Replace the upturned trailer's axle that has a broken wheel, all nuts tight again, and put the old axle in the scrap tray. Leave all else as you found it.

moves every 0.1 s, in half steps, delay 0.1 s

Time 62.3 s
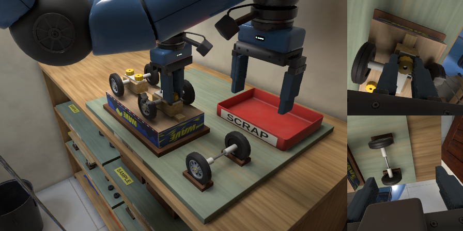C531 R537556359500600500560500420094e464514333 L497576401500600500446500416025e418505404

L499500502500438500500
L499500502500478500500
hold
L500498500500508500500
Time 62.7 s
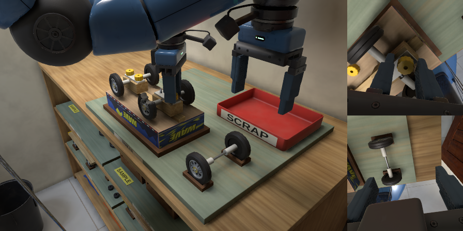C531 R537556359500600500560500420094e464514333 L497576402500600500471500404035e418505404

L500498500500546500500
L501500498500586500500
L501500498500604500500
L500498500500608500500
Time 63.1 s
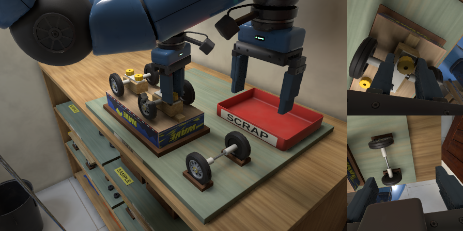C531 R537556359500600500560500420094e464514333 L497576401500600500426500433035e418505404

L500498500500608500500
L498500499500608500500
L498500499500608500500
L500500500500608500500
